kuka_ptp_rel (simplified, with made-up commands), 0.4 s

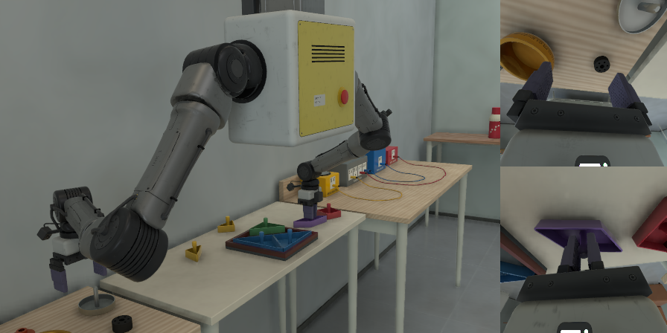R joints -12 57 -11 77 60 -62 -5, 302 -598 802, 0 0 -100, -1 -100 0, 15. L joints -7 43 -9 114 41 -95 22, 346 383 905, 0 0 -100, 0 -100 0, 94. Torso joints 495. Base. Camera -602 995 1357, 59 -79 -19, -81 -59 -4

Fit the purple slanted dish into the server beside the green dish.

R: PTP_REL {A1 -2.50, A2 2.59, A3 1.41, A4 7.07, A5 0.01, A6 -2.33, A7 4.59}
R: GRIP(8.4)
L: PTP_REL {A1 0.06, A2 -0.01, A3 -0.02, A4 -0.04, A5 0.00, A6 -0.01, A7 -0.02}
